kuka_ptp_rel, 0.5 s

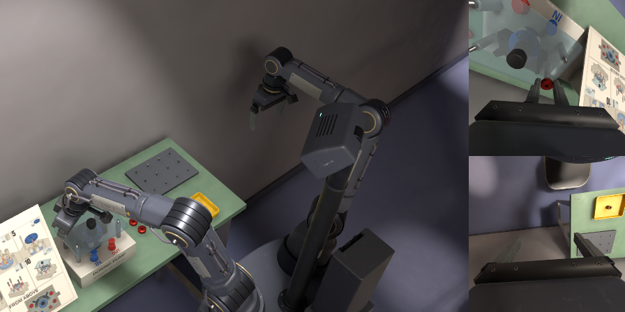R joints -27 6 -15 84 -18 95 11, 396 -243 256, 0 0 -100, 0 100 0, 110. L joints 7 10 -13 89 -21 57 13, 469 439 147, 27 14 -95, -46 89 0, 25. Torso joints 434. Base. Camera -464 889 1479, 46 -54 -71, -67 -73 12

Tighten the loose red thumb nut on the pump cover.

R: PTP_REL {A1 -0.02, A2 -0.02, A3 0.01, A4 -0.06, A5 0.00, A6 0.08, A7 0.00}
L: PTP_REL {A1 12.12, A2 -0.35, A3 10.77, A4 -1.28, A5 4.89, A6 0.95, A7 -20.45}
L: GRIP(39.7)
